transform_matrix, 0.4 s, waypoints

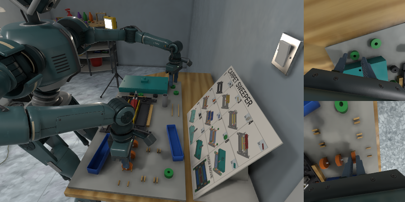R 423 -300 53, 0 0 -100, 0 -100 0, 11. L 564 293 48, 0 0 -100, -50 -87 0, 42. Base. Camera 553 -662 543, -10 83 -55, 99 12 0
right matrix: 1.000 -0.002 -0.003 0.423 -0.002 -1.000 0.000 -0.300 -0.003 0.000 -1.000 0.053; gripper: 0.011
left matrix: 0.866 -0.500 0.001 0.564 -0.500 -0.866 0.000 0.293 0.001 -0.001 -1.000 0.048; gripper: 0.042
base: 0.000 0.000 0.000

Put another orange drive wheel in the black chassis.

right matrix: 1.000 -0.001 -0.001 0.422 -0.001 -1.000 0.000 -0.263 -0.001 0.000 -1.000 0.096; gripper: 0.000
